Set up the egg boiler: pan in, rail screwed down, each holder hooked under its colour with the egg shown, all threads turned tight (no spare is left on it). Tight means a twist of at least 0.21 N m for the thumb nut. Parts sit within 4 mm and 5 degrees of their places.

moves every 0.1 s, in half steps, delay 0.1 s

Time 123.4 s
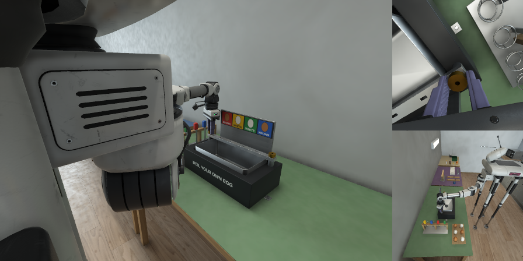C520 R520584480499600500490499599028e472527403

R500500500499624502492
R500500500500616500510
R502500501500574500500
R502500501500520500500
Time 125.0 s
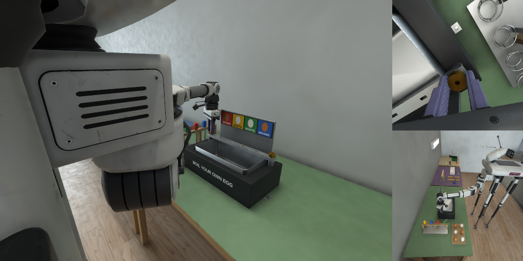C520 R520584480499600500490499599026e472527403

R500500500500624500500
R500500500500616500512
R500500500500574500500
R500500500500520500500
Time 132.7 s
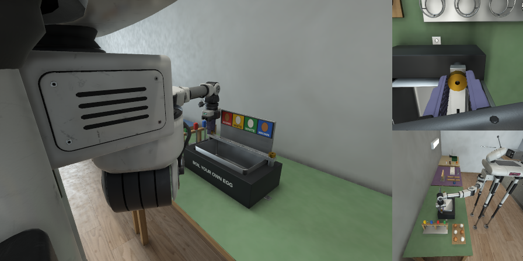C520 R520584480499600501569501572028e472528403

R500500500500454500500
R500500500500404500500
R500500500500382500500
R500500500500378500500
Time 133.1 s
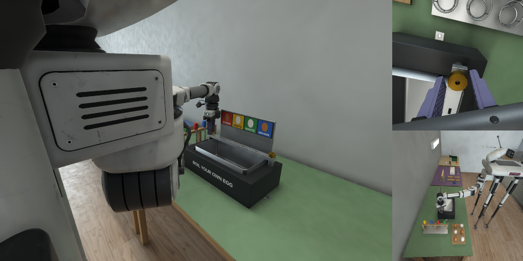C520 R520584480499600500522500597038e472527403

R500502500500376500500
R500502500500384500484
R500500500500426500500
R500498500500480500500
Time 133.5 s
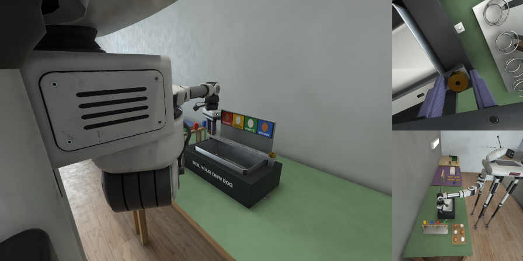C520 R520585480499600500449499586038e472526403

R500500500500546500500
R500500500500594500500
R500500500500618500500
R500500500500624500500
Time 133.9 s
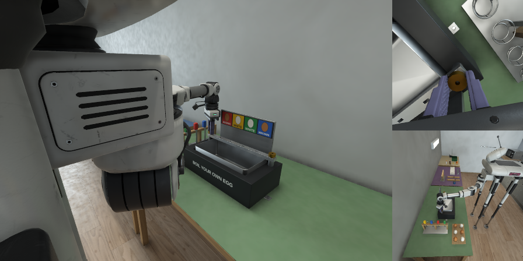C520 R520584480499600500501500600027e472527403

R500500500500624500493
R500500500500616500511
R500500500500574500500
R500500500500520500500
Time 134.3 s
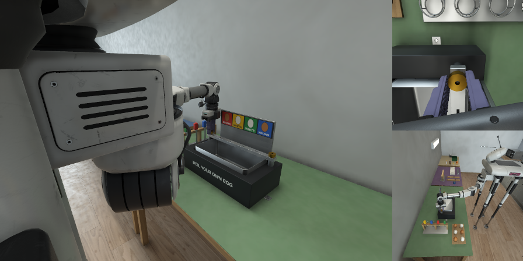C520 R520584480499600501569500572026e471528403

R502500501500454500500
R502500501500406500500
R500500500500382500500
R498500499500376500500
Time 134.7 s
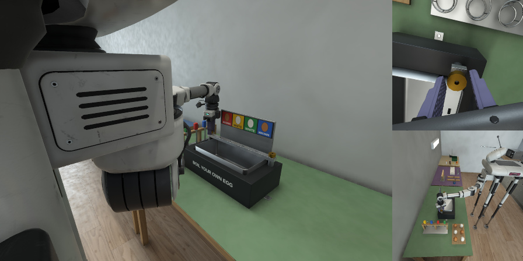C520 R520584480499600501523500597038e472527403

R500500500500376500500e502504501
R500500500500386500485
R500502500500426500500
R500500500500480500500
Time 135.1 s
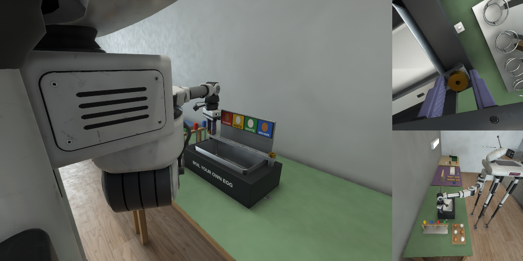C520 R520585480499600501450499586037e472527403

R500500500498544499500
R501500498498594499500
R500500500500620500491
R500500500500624500500
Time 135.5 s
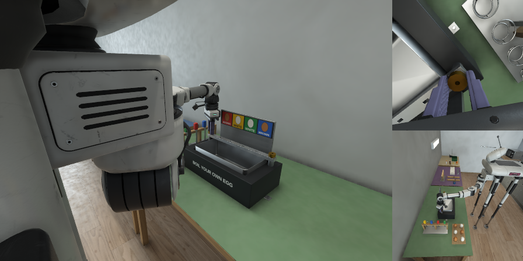C520 R520585480499600500501500600028e472528403

R500500500500624500500
R500500500500616500510
R500500500500574500500
R500500500500520500500
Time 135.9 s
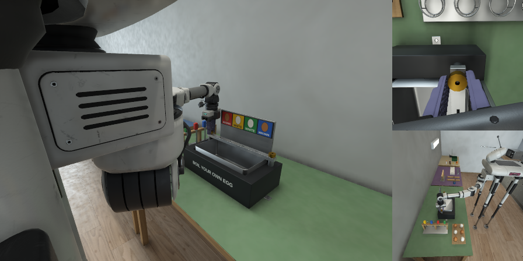C520 R520585480499600500570500572028e471528403

R500500500500454500500
R500500500500404500500
R500500500500382500500
R500500500500378500500
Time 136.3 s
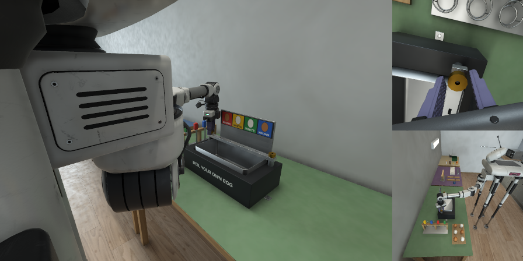C520 R520585480499600500522500597038e472528403

R502498501500376500500
R502498501500384500500
R500500500500426500500
hold
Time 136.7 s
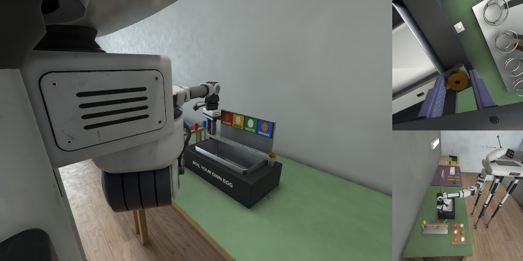C520 R520584480499600500449499586038e472527403

R500500500500496500500
R500500500
hold
R500500500500500500485
hold
R500500500500508500500
R500500500500550500500
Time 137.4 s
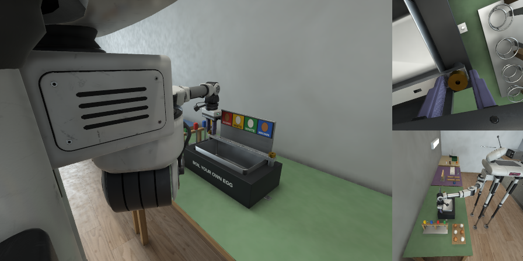C520 R520584480499600500448499585038e472527403

R498500499500596500500
R500500500499618502493
R500500500499622502500
R502500501500624500500
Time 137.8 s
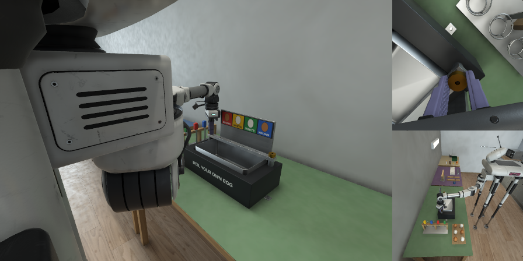C520 R520584480498600500512500599026e472528403

R502500501498616499512
R500500500498574499500
R502500501500520500500
R503502500500456500500
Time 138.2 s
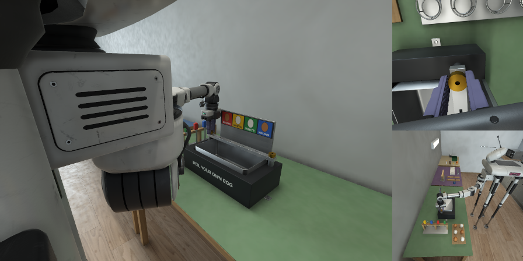C520 R520584480498600500570501571026e472528403

R501502498500406500500
R500500500500380500500
R499500502500376500500
R500500500500376500500
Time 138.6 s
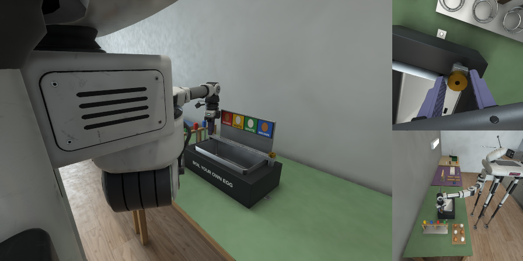C520 R520585480499600500511500599038e473528403

R500500500500386500484
R500500500500426500500
R500500500500480500500
R500500500500546500500
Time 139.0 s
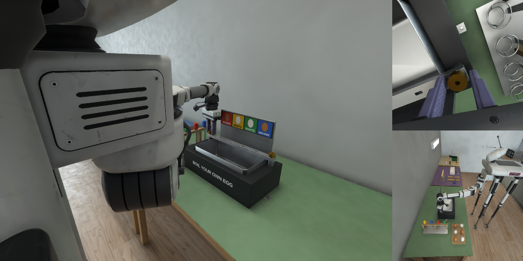C520 R520585480499600500449500586030e472527403

R501500498500596500500
R500500500500618500500
R500500500500622500492
R500500500500624500500
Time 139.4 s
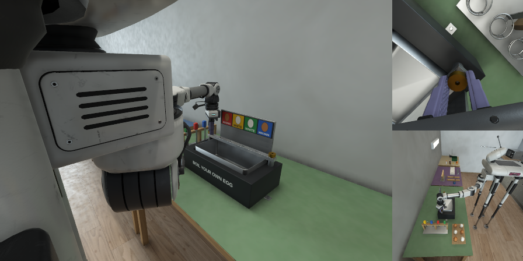C520 R520585480499600500512500599027e472528403

R500500500500616500511
R500500500500574500500
R500500500500520500500
R500500500500454500500
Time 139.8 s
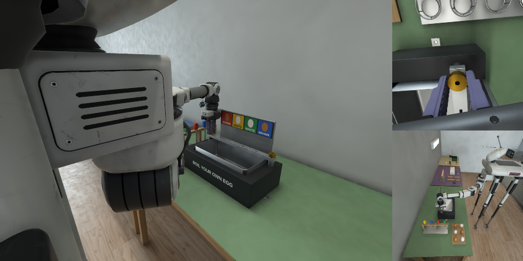C520 R520585480498600500570501571027e472528403

R502500501500404500500
R500500500500382500500
R500500500500378500500
R500498500500376500500
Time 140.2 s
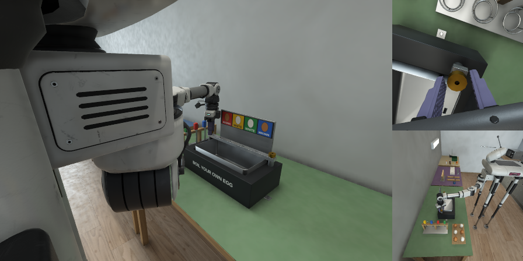C520 R520585480499600500512500599038e472527403

R500500500500384500484
R500500500500426500500
R500500500500480500500
R500500500500546500500
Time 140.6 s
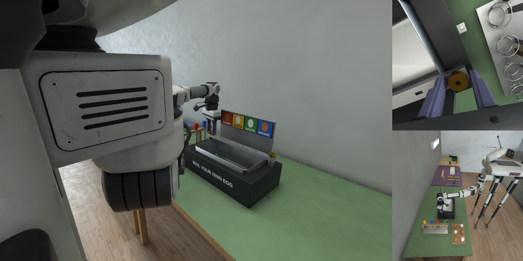C520 R520585480499600500448499586028e472527403

R500500500500596500500
R500500500500618500500
R500500500500622500492
R500500500500624500500
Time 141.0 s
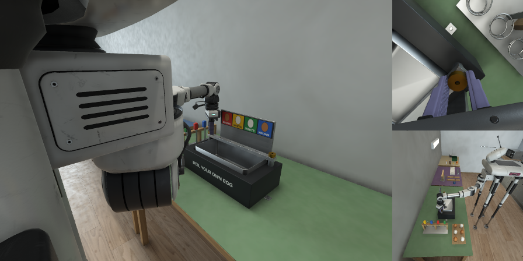C520 R520585480499600500512500599027e472527403

R500500500500616500512
R500500500500490500500
hold
hold
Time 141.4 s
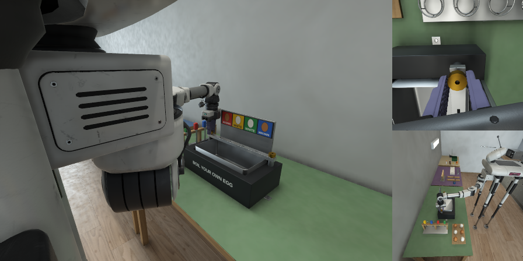C520 R520585480499600500542500591028e472528403

hold
hold
R500500500500500500483
R500500500500504500500
R500500500500524500500
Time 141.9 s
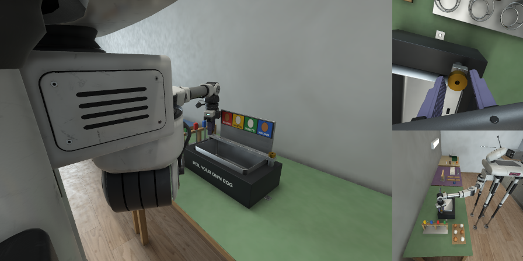C520 R520585480499600500540500592038e472528403

R500500500500540500500
R500500500500532500500
hold
hold
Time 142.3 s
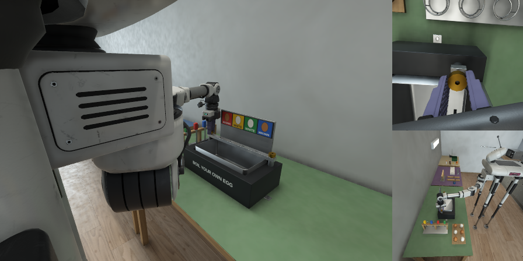C520 R520585480499600500557501582027e472528403

hold
R500500500500502500490
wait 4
R500500500500510500500
R500500500500524500500
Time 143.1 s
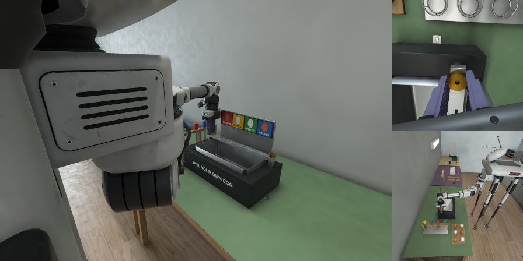C520 R520585480499600500559501581027e472528403

R500500500500528500500
R500500500500518500500
hold
hold
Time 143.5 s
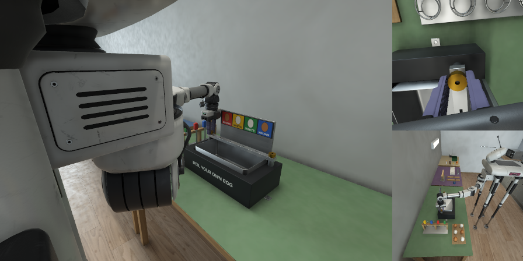C520 R520585480499600500568501574027e472528403

R502500501500504500510
R502500501500504500509
hold
hold
R500498500500500500500
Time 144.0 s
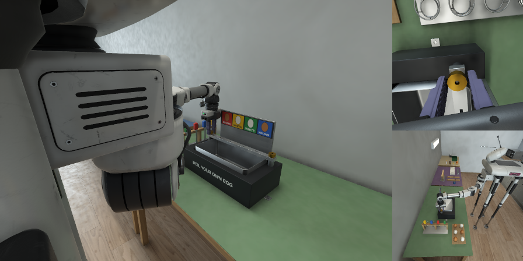C520 R520585480499600500569501573037e472528403

R498482499
R497464498
R488452493
R473448483500498500500
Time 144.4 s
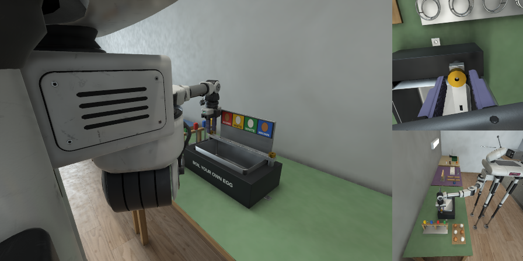C520 R520580480499600501569501573036e471525403

R451446468
R438448453
R446460452
R466474463
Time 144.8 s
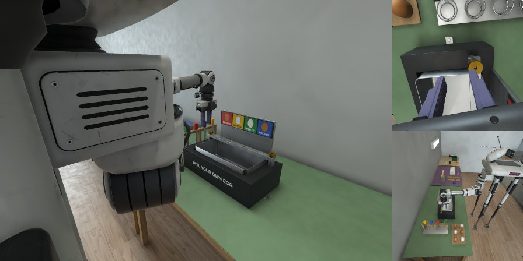C520 R509569472499600501568500574036e455517398

R486490479
R496498492
hold
hold
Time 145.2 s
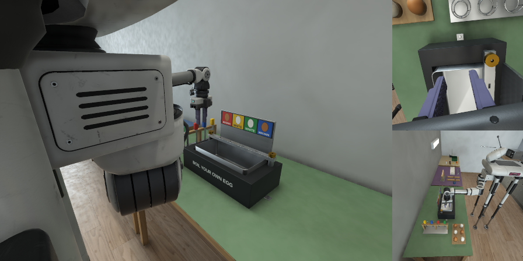C520 R507567468499600501568500574036e451516397

B501502500
B504507500
B508514500
B512522500
B516529500
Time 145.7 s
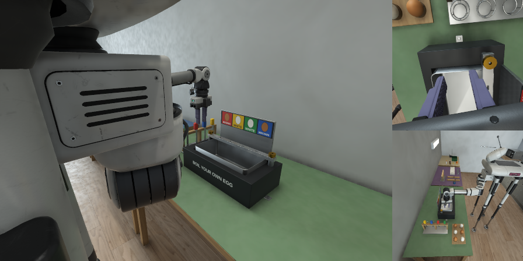C520 R506567472499600501568500573036e450516403

B519535500
B521538501
B521540501
B522541500
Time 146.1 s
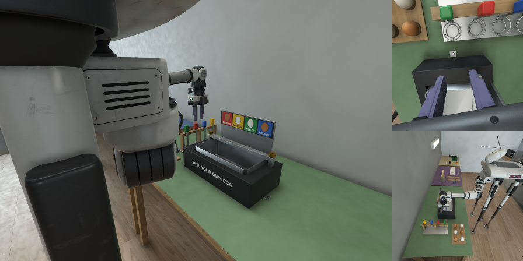C520 R502567489499600500568501574036e446516420

B521539500
B520536500
B517532500
B514526500
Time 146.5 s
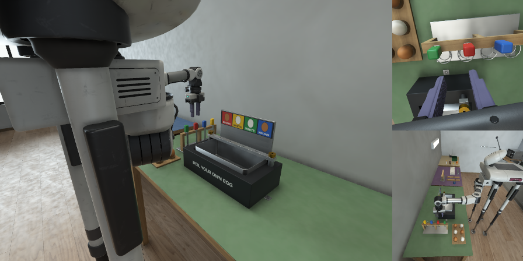C520 R498567507499600500568501574036e443516437

B510519501
B506511501
hold
hold
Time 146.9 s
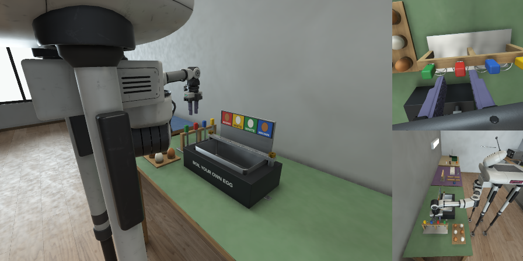C520 R496567515499600500568501574036e441516443

R525496507505502504500 B500500500
R552498518509504507500
R585502532519510515500
R603506541528514525500
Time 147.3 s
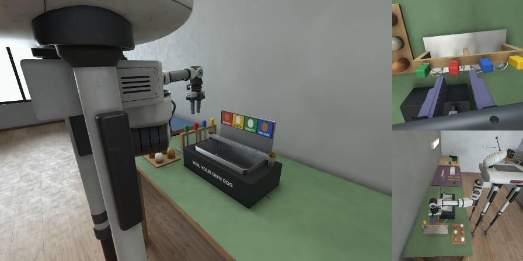C520 R503567518495600505569500572036e450515446

R612514546533516529500
R608526548532514528500
R583532541524510522500
R553530530514506514500
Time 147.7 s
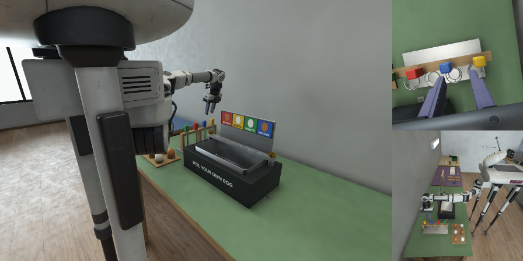C520 R525570527478594527577500564036e475517448

R523520516
R508508506
hold
hold
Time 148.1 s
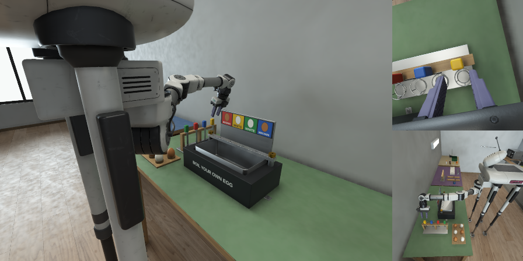C520 R530573530475592531578500563036e481520448

R495516506
R492534514
R486548517
R486550517
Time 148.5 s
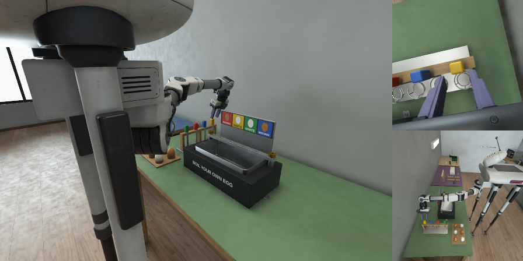C520 R528579532475592531578500563036e481523449

R489544514
R493530509
R496516505
hold
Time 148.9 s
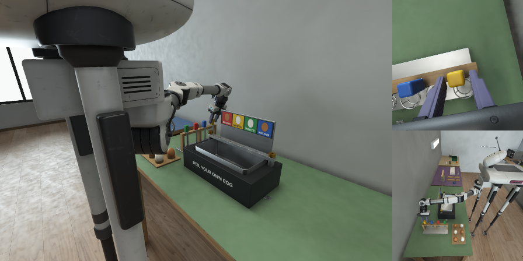C520 R526586535475592531578500563036e481527449

hold
hold
R500500500500500500481
hold
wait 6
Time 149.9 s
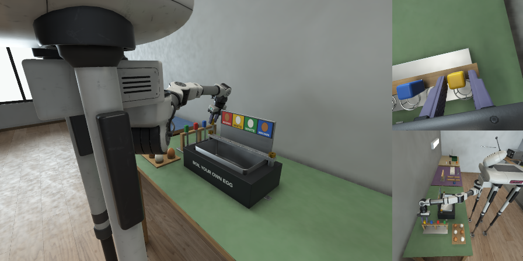C520 R526586535475592531578500563022e480527449

R500500500500500500492
hold
R500490500
R500472500
R502450497
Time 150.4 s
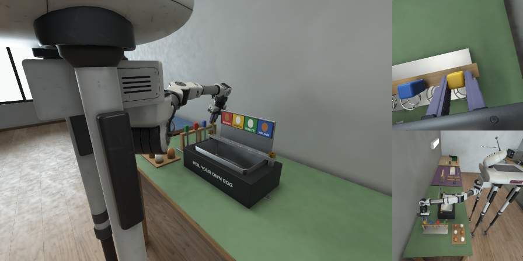C520 R526584535475592531578500563022e481526449

R506436489
R509424476500506500500
R507408459500516500500
R498404445498526499500
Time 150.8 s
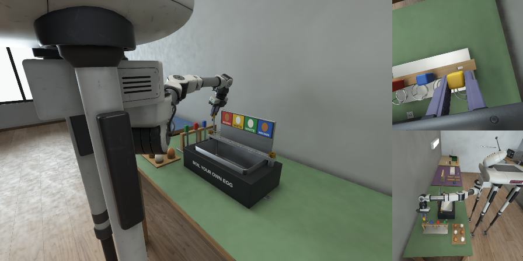C520 R528568530476591533581500559022e477516448

R488412434498534499500
R481430428498540499500e400458484
R473442425498544499500e394480485
R467452423498544499500e392502485
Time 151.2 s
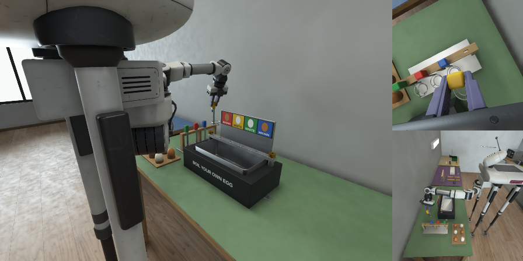C520 R524553515487592537594500535022e456506444

R465458418499544502500e401500480
R471464415499544502500e409496473
R477472410500544500500
R487480405498544499500
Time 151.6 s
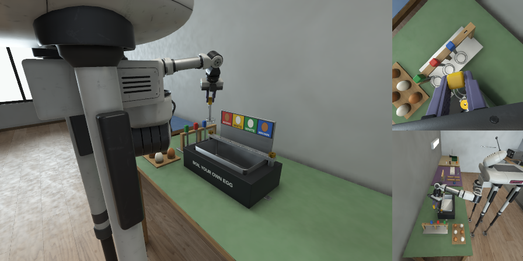C520 R518545497499592540600500504022e437506438

R495488401497544500500
R504494398497546500500
R512500399500546500500
R520508401500544500500
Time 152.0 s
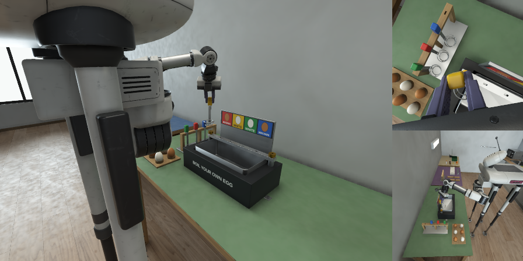C520 R519543477511592538596500472022e426506433

R527514402497544500500
R535524405497544500500
R540536412498544499500
R544550425498544499500
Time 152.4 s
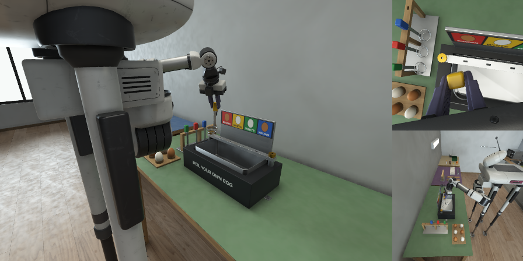C520 R525548457522592533582500443022e424510434

R551566443500542500500
R555582467500534500500
R553594491498524499500
R545586508498516499500
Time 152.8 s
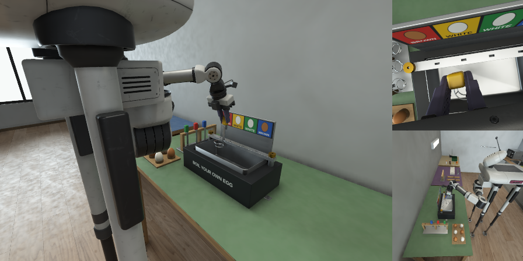C520 R535562449529592526567500426022e427517438

R533566513500508500500
R518540512
R508516506
hold
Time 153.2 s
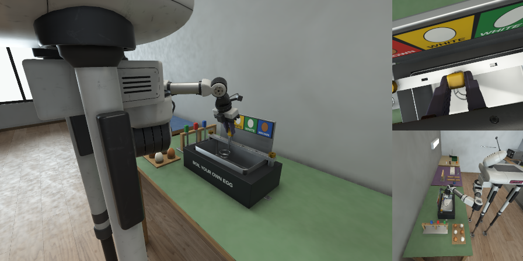C520 R541574451530592524563500422022e433524442

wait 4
R499498502
hold
hold
hold
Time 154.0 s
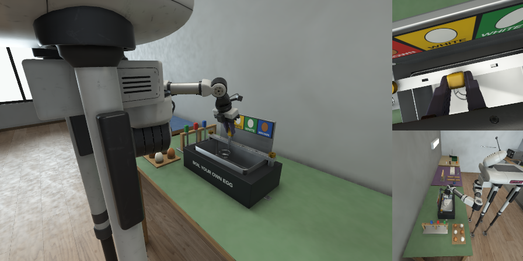C520 R541574451530592525563500422022e433524442

hold
R500502500
R500504500
R500508500
R500510500
R500510500501500498500
